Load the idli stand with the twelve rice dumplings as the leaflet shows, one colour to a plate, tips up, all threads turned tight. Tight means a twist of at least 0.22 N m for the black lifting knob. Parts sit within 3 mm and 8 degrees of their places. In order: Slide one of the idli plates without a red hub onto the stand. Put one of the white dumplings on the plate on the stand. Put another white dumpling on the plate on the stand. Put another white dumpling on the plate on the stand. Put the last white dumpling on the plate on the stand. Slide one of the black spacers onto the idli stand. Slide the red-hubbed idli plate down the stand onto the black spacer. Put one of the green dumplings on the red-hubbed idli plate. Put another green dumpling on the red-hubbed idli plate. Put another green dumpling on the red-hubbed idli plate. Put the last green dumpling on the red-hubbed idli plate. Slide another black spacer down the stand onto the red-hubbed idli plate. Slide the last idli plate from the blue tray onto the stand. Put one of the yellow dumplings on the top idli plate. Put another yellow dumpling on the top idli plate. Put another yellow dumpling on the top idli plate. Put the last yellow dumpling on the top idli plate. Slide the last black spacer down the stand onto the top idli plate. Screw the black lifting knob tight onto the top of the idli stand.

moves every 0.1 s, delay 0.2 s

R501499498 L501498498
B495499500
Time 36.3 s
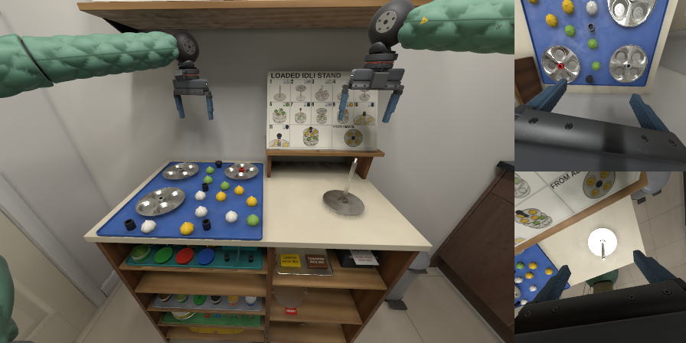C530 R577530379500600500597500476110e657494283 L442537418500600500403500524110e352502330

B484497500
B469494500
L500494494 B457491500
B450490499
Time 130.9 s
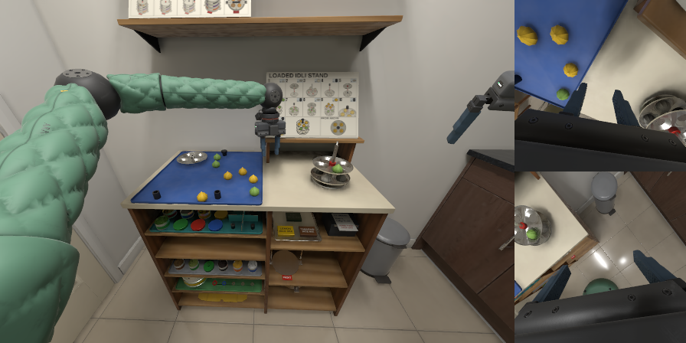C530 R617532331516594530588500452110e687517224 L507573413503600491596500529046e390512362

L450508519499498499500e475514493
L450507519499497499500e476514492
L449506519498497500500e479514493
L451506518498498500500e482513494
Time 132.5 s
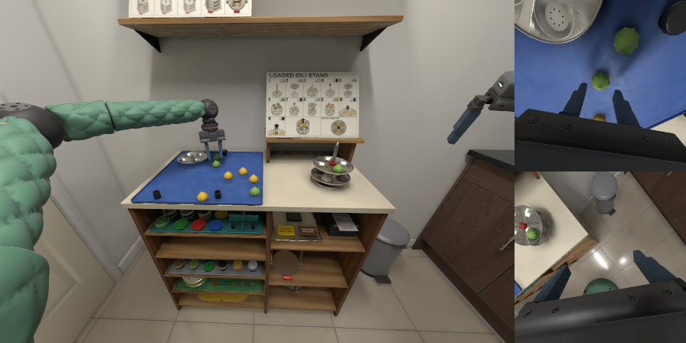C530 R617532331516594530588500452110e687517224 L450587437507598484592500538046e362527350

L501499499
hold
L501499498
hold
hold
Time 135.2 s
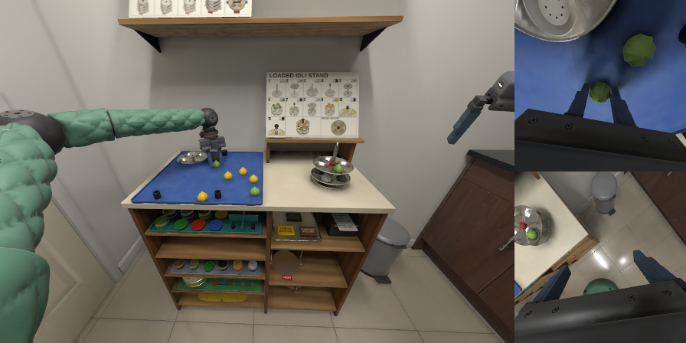C530 R617532331516594530588500452110e687517224 L450596436508598485587500550036e360531350

hold
L500485499e506494503
L503472497500499500500e507488502
L516465490501496500500e509487503
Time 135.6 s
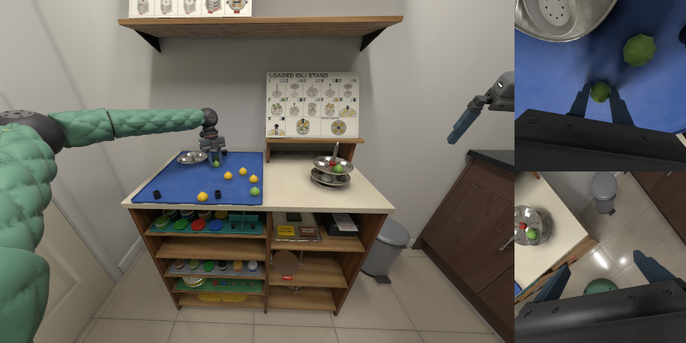C530 R617532331516594530588500452110e687517224 L450596436508598485587500550034e360530350

L529469482500492500500e511487504
L540477477500489500500e515487507
L545487474500487500500e517490509
L546492475500487500500e519491510
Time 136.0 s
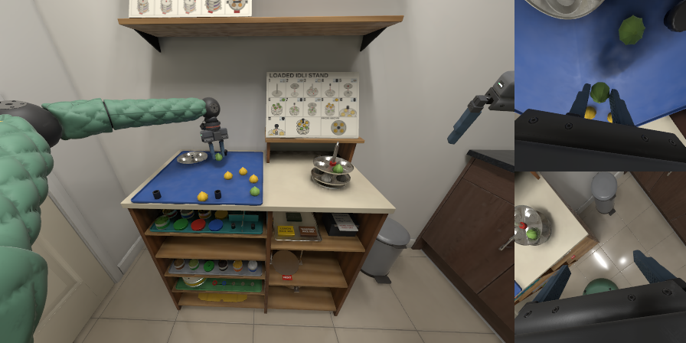C530 R617531331516594530588500452110e687517224 L458583431510599486582500557034e363523350

L547492476500487499500e521490511
L547492477500487499500e524489512
L549491478500486499500e528489514
L550491481500486500500e532489515
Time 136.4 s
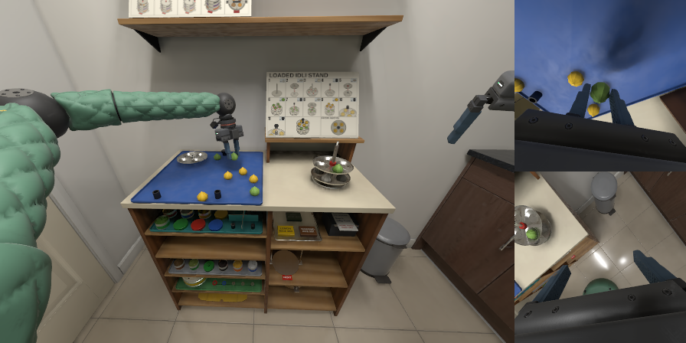C530 R617532331516594530588500452110e687517224 L479579421512599488569500572034e370518353

L551492483500487500500e535487515
L550492486500487499500e537488515
L551492488499486499500e540489515
L551492490499486499500e543489515
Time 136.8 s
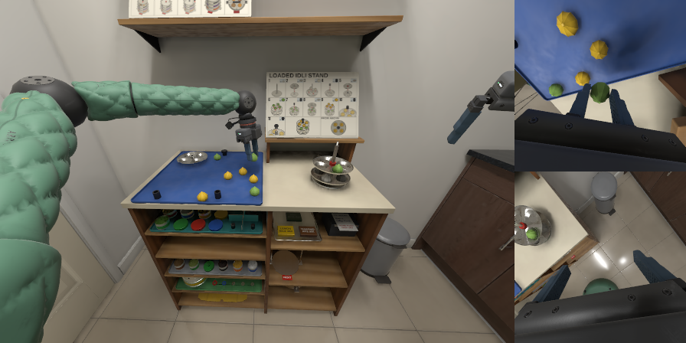C530 R617532331516594530588500452110e687517224 L501576413514599491553500585034e383511358

L551492491500487500500e545489514
L551491492501487500500e546489512
L552492492501487499500e548490511
L551491492500487499500e548490509
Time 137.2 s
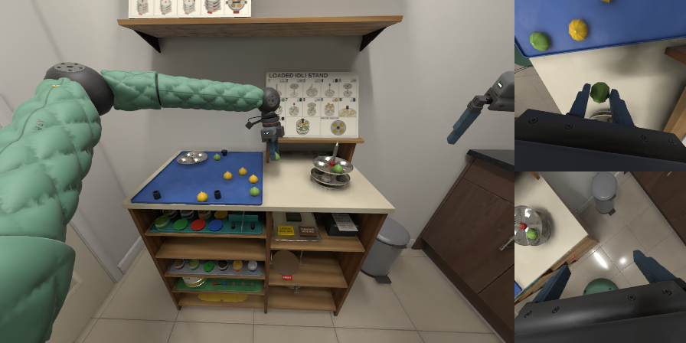C530 R617532331516594530588500452110e687517224 L523574409516599494534501594034e401505363

L550491492500487499500e549491507
L550492492500487500500e551492506
L548494492500487500500e550495505
L541504493500489499500e544500505
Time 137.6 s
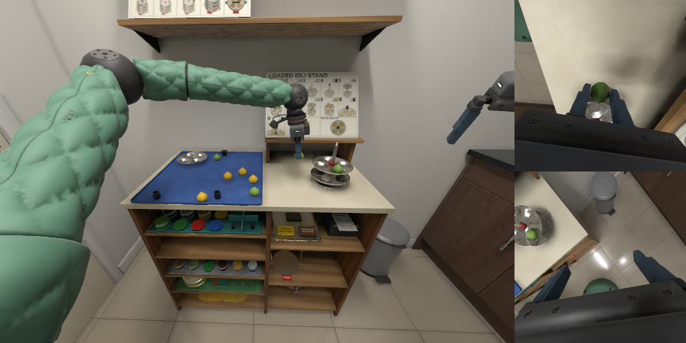C530 R617532331516594530588500452110e686517225 L546570406517599497515500599034e421499365

L532515494501492499500e537506506
L517519497501495499500e523511507
L505518499e512512507
L499509500
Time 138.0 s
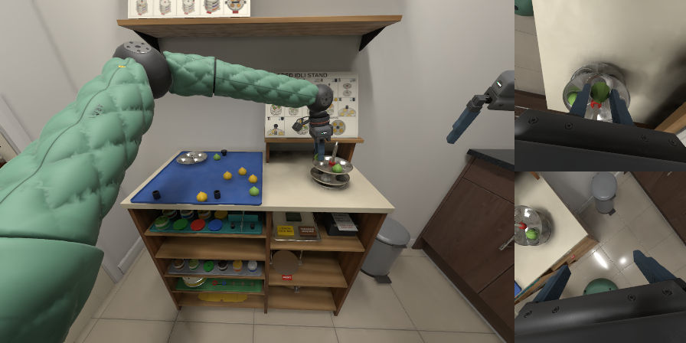C530 R616532331516594530588500452110e686517225 L563574403517599500500500600034e434499366

hold
L499498498
hold
hold
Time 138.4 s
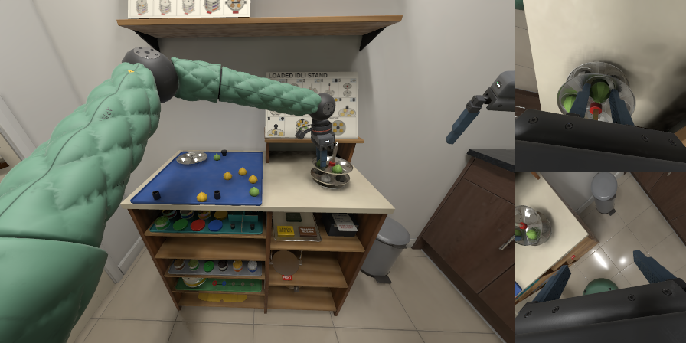C530 R616532331516594530588500452110e686517224 L563578403518598500499500600034e434500366

hold
L497499500
hold
hold
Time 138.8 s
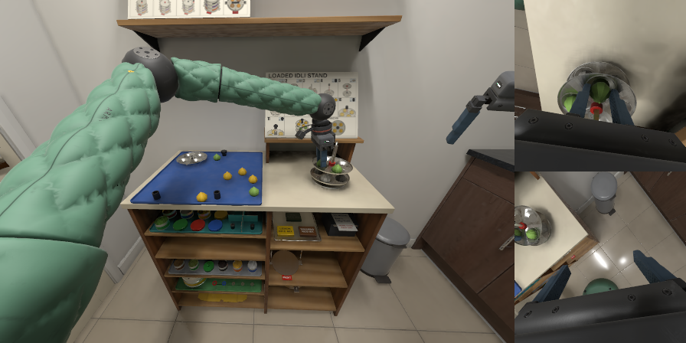C530 R616532331516594530588500452110e686517225 L563579403518598500499500600034e434500367

hold
L498499499
L497499499500500500512
hold
hold
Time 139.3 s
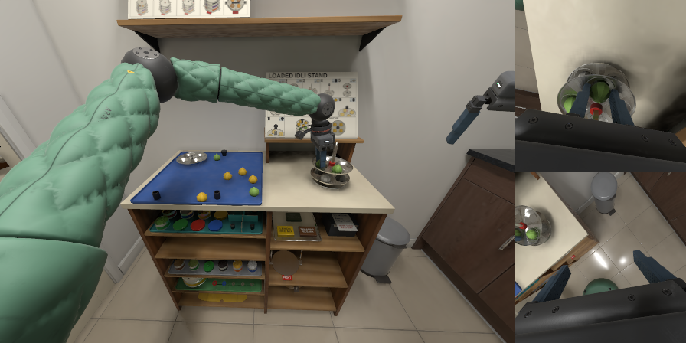C530 R616532331516594530588500452110e686517225 L563579403517598500499500600034e433500367

L499499499
L499497499
L497485499
L492474497500501500500e499495497
L476479491500504502500e485494495
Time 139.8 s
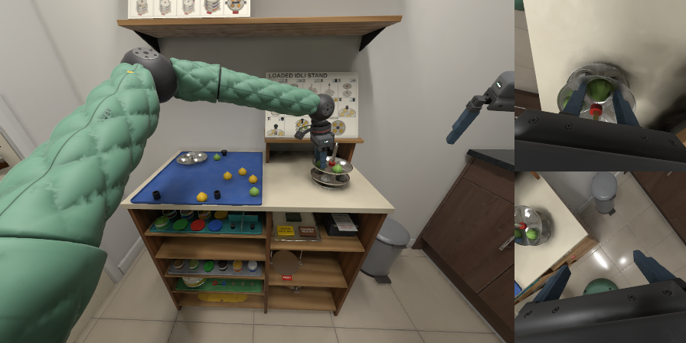C530 R616532331516594530588500452110e686517225 L563578403517598500499500600046e433499366

L458490485500507503500e471497496
L449501483500508504500e463502496
L448507483500509504500e463504496
L448511482500509504500e462506495
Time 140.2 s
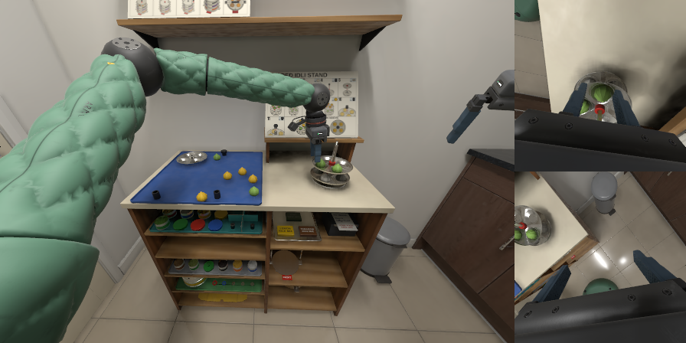C530 R616532331516594530588500452110e686517225 L550571399514599500506499600046e419496363

L449510482500508504500e462507494
L448510481500509504500e462507492
L447509481501509504500e461507490
L447509482501509504500e462508489
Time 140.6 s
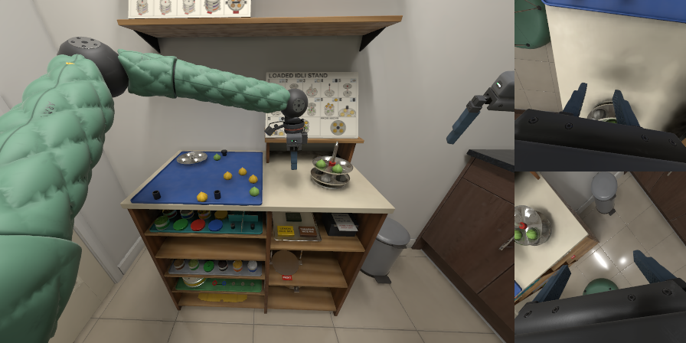C530 R617532331516594530588500452110e686517225 L528576392509600499519500598046e400497359

L447510483500508504500e462510488
L450510484501508504500e464510488
L456512485501507504500e469512490
L471515490500505503500e483511496
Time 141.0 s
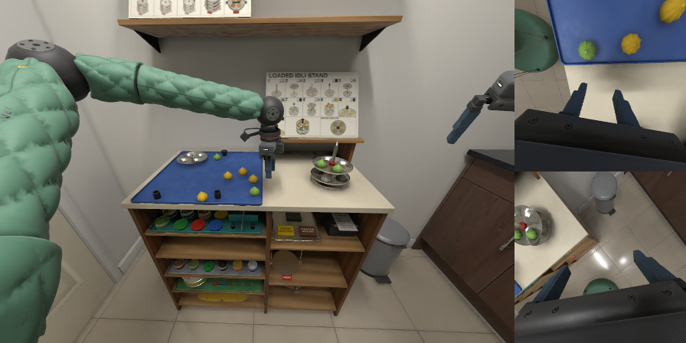C530 R617532332516594530588500452110e687517225 L506581384503600499532499595046e382500352

L486517495e495509502
L497510498
L499504499
hold
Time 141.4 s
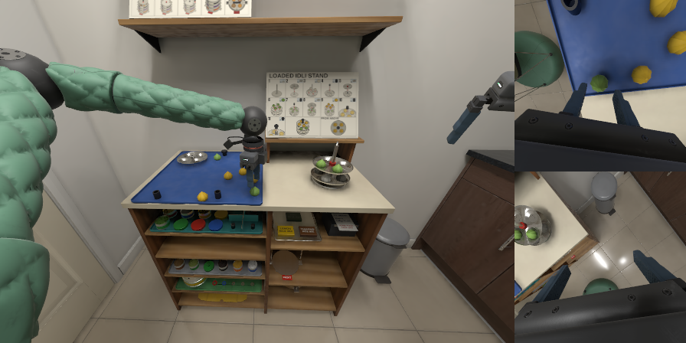C530 R617532332516594530588500452110e687517225 L496587381500600500538500593046e376503351

hold
hold
hold
L500499499
